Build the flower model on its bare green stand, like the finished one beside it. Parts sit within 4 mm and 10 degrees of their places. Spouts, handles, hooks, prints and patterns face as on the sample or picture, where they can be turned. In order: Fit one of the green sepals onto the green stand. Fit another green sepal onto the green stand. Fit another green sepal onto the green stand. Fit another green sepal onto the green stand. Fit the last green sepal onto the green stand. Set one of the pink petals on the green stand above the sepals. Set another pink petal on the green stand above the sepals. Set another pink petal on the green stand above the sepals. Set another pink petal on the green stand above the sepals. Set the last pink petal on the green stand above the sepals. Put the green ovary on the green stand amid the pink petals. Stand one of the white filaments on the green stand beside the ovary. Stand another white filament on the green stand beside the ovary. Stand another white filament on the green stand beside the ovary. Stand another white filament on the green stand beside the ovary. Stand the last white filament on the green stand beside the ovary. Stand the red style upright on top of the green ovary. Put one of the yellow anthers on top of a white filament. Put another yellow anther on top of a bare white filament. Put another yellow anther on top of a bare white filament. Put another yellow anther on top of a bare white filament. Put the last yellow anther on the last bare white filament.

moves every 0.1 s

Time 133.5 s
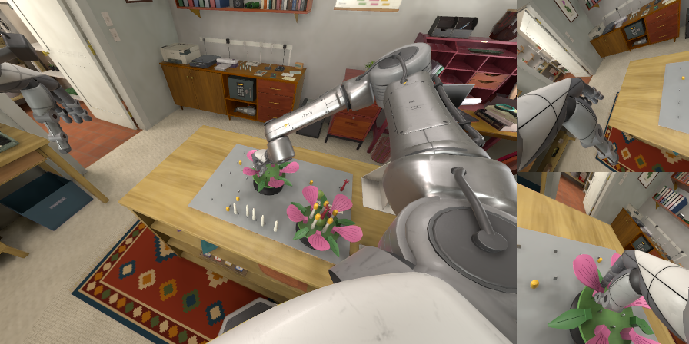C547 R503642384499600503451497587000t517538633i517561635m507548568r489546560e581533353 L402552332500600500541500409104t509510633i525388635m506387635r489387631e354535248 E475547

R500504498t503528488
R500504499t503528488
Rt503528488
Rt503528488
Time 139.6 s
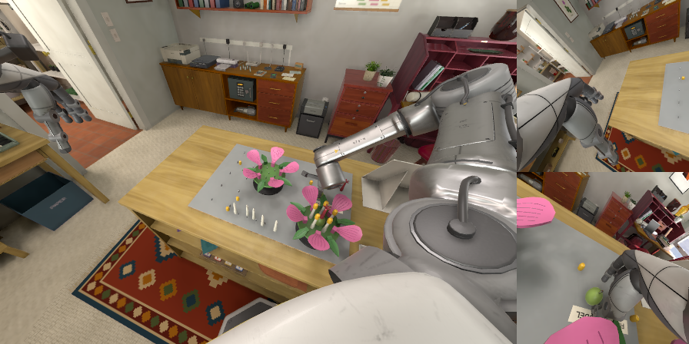C547 R573657369500600500557500582032t513517634i516584635m507548580r489544571e611538336 L401552332500600500541500409104t509510633i525388635m506387635r489387631e354535249 E475547

R501515499t501504500i500495500
R500513499t501503500i500495500
R500510499t501503500i500495500
R500506498t501503500i500495500
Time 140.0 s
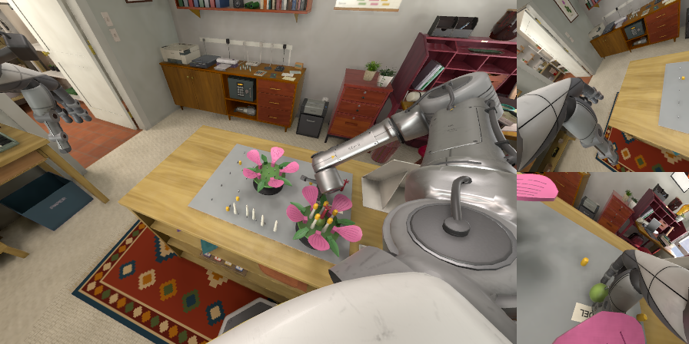C547 R573663368500600500557500582025t514521634i516578636m507547580r489544571e609543338 L401552332500600500541500409104t509510633i525388635m506387635r489387631e354535249 E475547

Rt501504500i500495500
Rt501504500i500495500
Rt501504500i500494500
Rt500501500i500499500
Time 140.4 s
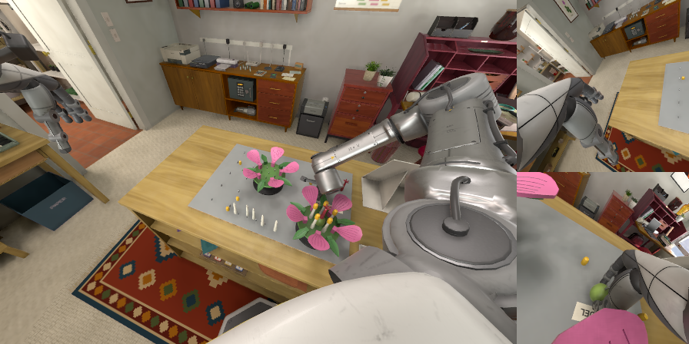C547 R573663368500600500557500582020t514524634i517574636m507547580r489544571e609543338 L401552332500600500541500409104t509510633i525388635m506387635r489387631e354535249 E475547

Rt501511498i501489497m500500499r500500499
Rt502522494i503478493m500500496r500500497
R500498499t503531490i505470488
R500494499t503530490m500500497r500500497
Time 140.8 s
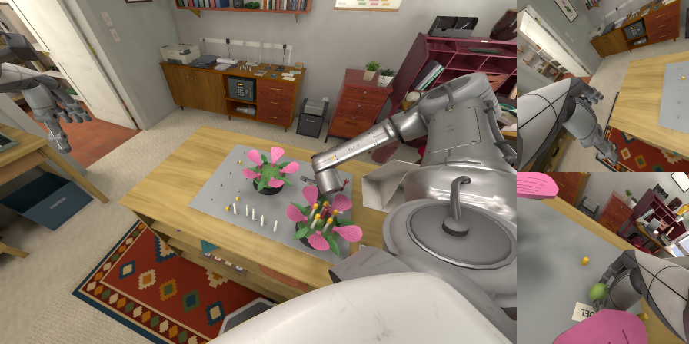C547 R573663368500600500557500582016t515527634i522571635m507548577r489544569e609543338 L401552332500600500541500409104t509510633i525388635m506387635r489387631e354535249 E475547

R499484499t503530490i502470488m500500497r500500497
R499472499500499500500t503530490m500500497r500500497
R498459499500497500500t504530490m500500497r500500497e512472486
R495451500500495500500t504531490m500500497r500501497e514469482
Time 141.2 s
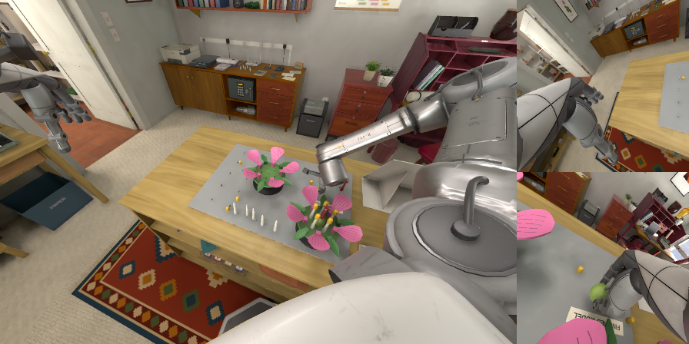C547 R572649369500600500555500584017t515526634i517571635m507548573r489544565e613535334 L401552332500600500541500409104t509510633i525388635m506387635r489387631e354535249 E475547

R488449503500494500500t504531490m500500497r500501497e512472483
R482452505500493500500t504531490m500500497r500501497
R473458509500493500500t504531490m500500497
R465465512500494500500t504531490m500501497r500501498
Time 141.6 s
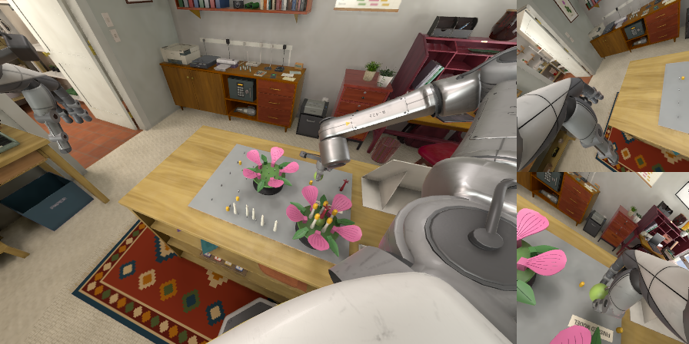C547 R563631372500600501546500589017t515526634i517571635m507548569r489545561e616526328 L401552332500600500541500409104t509510633i525388635m506387635r489387631e354535249 E475547

R459475514499494500500t504531490
R455484515500493500500t504531490r499501499
R452492516500493500500t504531490
R451498516500494500500t504531490r500501500e460502530
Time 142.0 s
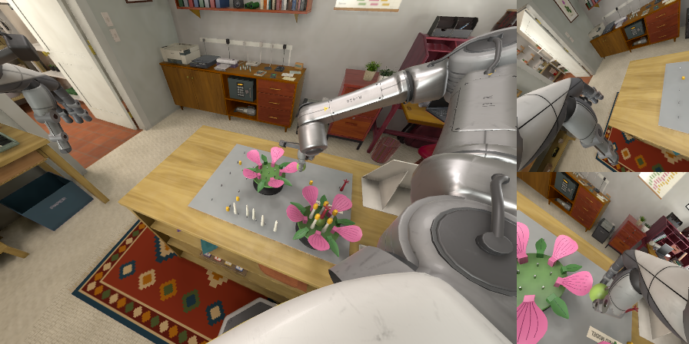C547 R544625379500600500537500593017t515526634i517571635m507549567r489546560e606524337 L401552332500600500541500409104t509510633i525388635m506387635r489387631e354535249 E475547

R451502516500494500500t504531490e457504529
R452505516501494501500t504531490e457508526
R453510515501493501500t504531490
R456515514501493501500t504531490
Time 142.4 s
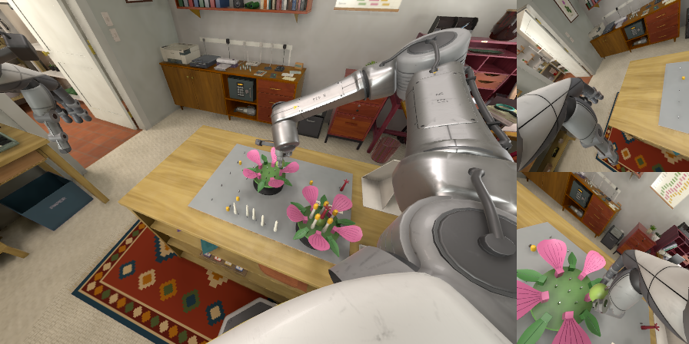C547 R524629387500600500528500596017t515526634i517571635m507549567r489547560e589527348 L402552332500600500541500409104t509510633i525388635m506387635r489387631e354535249 E475547

R465522511500494500500t504531490
R475526508500495500500t504531490
R488524504501497501500t504531490
R496518501501498501500t504531490
